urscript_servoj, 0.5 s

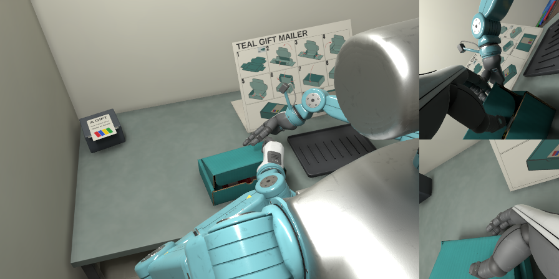R joints 59 15 -58 62 83 -54 73, 566 40 931, -28 91 -31, 70 -2 -71, 66, tips 15 6 124, 21 87 125, 4 88 125. L joints 35 28 -69 122 -26 -67 51, 470 31 945, 61 -2 -79, -71 44 -55, 41, tips 16 -18 125, 21 -76 126, 4 -74 125. Torso joints 342. Base. Camera -176 325 1666, 73 -16 -67, -28 -96 -7
servoj([1.0299, 0.2544, -1.0075, 1.0906, 1.4443, -0.9397, 1.2710]) # right
rq_move(79) # right
set_thumb([0.015, 0.006, 0.124]) # right
set_index([0.021, 0.087, 0.125]) # right
set_middle([0.004, 0.088, 0.125]) # right
servoj([0.6145, 0.4894, -1.2020, 2.1228, -0.4457, -1.1611, 0.8908]) # left
rq_move(145) # left
set_thumb([0.016, -0.018, 0.125]) # left
set_index([0.021, -0.076, 0.126]) # left
set_middle([0.004, -0.074, 0.125]) # left
set_torso([0.342])
set_base([0.000, 0.000, 0.0000])

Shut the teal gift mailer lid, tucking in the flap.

servoj([1.0302, 0.2535, -1.0082, 1.0909, 1.4480, -0.9465, 1.2742]) # right
rq_move(87) # right
set_thumb([0.015, 0.007, 0.124]) # right
set_middle([0.003, 0.083, 0.125]) # right
servoj([0.6841, 0.4828, -1.1556, 2.1597, -0.0813, -1.3103, 0.8157]) # left
rq_move(128) # left
set_thumb([0.015, -0.016, 0.125]) # left
set_index([0.021, -0.080, 0.125]) # left
set_middle([0.004, -0.078, 0.125]) # left
